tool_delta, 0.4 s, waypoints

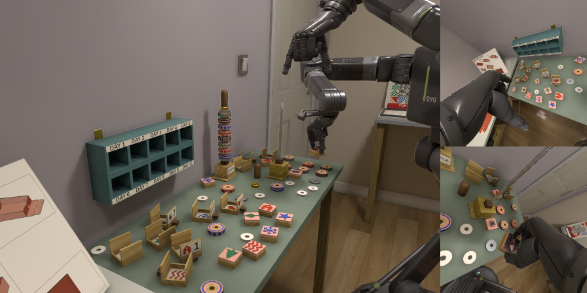R 359 357 1142, 19 98 4, -23 0 97, 24, tips 15 20 124, 14 74 125, 7 45 63, -10 43 56, -22 42 51. L 217 50 825, 1 100 0, 97 0 23, 72, tips 15 12 123, 15 -105 124, 6 -43 74, -10 -40 66, -21 -39 59. Base. Camera 499, 0 29 96, 100 1 0

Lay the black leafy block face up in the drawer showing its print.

R499500499500500500485t501514497i502485497m500500500r500500500l501499501 L500502499500500500499t500500500i500500500m500500500r500500500l500500500 B524440456
